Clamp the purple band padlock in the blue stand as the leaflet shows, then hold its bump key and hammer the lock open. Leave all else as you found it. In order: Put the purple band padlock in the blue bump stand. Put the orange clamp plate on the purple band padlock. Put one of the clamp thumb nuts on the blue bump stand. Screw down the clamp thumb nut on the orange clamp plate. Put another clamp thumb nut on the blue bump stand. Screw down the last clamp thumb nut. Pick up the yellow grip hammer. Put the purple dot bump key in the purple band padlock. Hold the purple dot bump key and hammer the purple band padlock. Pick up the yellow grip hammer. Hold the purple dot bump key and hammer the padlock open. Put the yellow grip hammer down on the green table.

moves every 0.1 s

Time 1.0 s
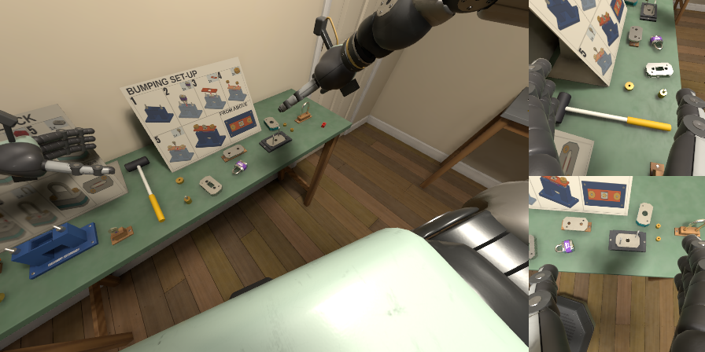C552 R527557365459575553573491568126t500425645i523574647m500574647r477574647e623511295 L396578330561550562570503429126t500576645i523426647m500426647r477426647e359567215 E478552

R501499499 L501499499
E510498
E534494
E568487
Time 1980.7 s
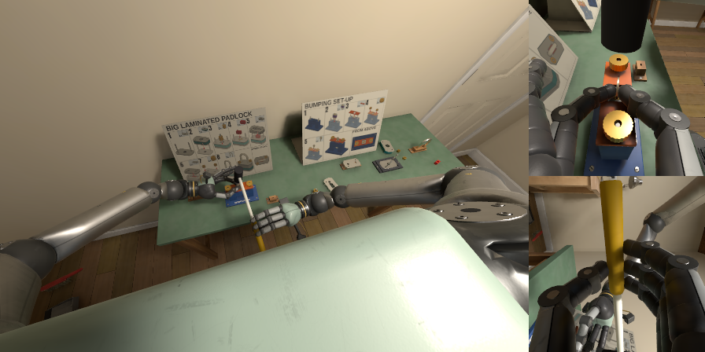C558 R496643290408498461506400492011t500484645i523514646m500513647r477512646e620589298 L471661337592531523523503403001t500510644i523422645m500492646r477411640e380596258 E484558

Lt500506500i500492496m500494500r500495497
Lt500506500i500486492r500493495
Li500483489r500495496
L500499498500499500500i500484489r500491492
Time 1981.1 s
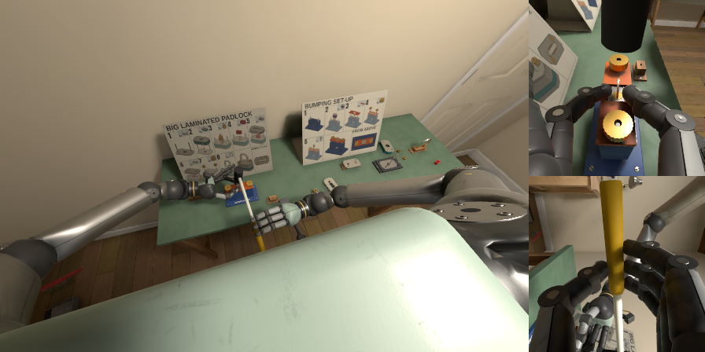C558 R496643290408498461506400492011t500484645i523514646m500513647r477512646e620589298 L471661337592531523523503403011t500516644i523410639m500487646r477407637e380596258 E484558

L500499497500494500500i500489491r500492493
L501500497500490500500i500493495r500492494e495504484
L500499497500493500500t500501501
Li500497497
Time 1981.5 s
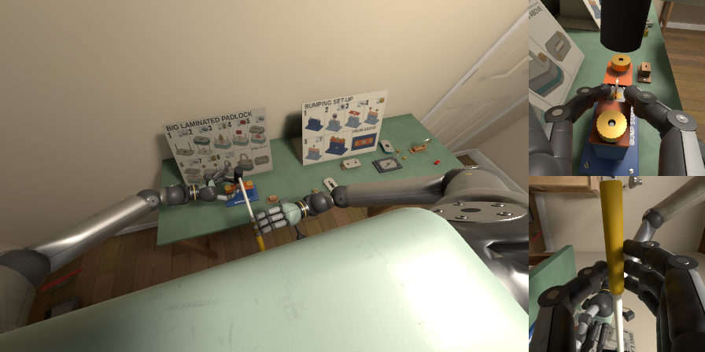C558 R496643290408498461506400492011t500484645i523514646m500513647r477512646e620589299 L471661337590531532533503406013t500517644i523399631m500486646r477398630e378597253 E484558

Li500498498
hold
hold
hold
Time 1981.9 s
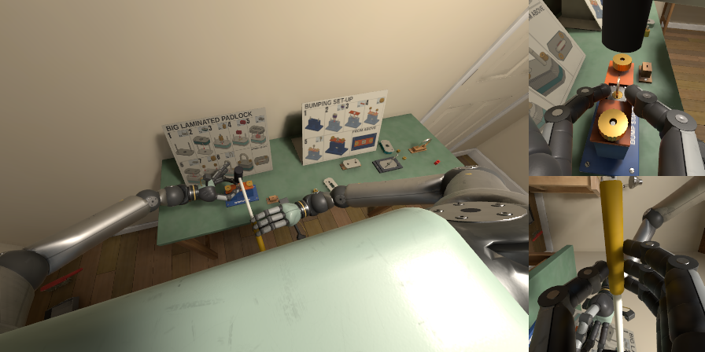C558 R496643290408498461506400492011t500484645i523514646m500513647r477512646e620589298 L471661337590531532533503406014t500518645i523398629m500486646r477398629e378597253 E484558

L501499498
hold
L501499499
hold
hold
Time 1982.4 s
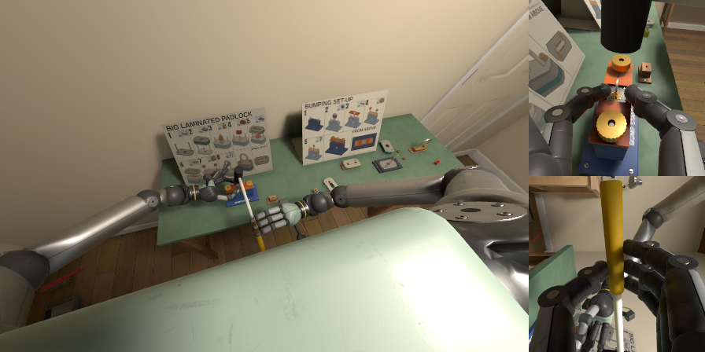C558 R496643290408498461506400492011t500484645i523514646m500513647r477512646e620589298 L472661337590531532533503406013t500517645i523398629m500486646r477398629e378597253 E484558

hold
L500499499501499500500
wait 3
L500500499t500499500
hold
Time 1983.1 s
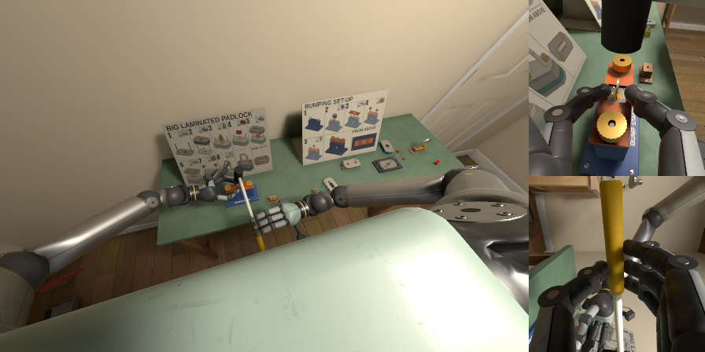C558 R496643290408498461506400492011t500484645i523514646m500513647r477512646e620589298 L472661337589531533534503406013t500517645i523398629m500486646r477398629e378597252 E484558

L500500499
Lt500499500
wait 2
Lt500498499
Lt500497499m500501500
Lt500494500m500504500
Lt500495500
Lt500495500m500504500
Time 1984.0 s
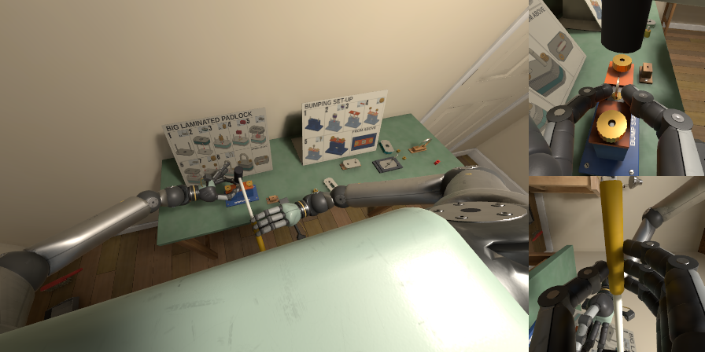C558 R496643290408498461506400492011t500484645i523514646m500513647r477512646e620589299 L472661337589530533534503406006t500513645i523398629m500489646r477398629e378597253 E484558

Lt500495500m500504500
Lt500495500m500504500
Lt500495500m500505500
Lt500497499m500503499
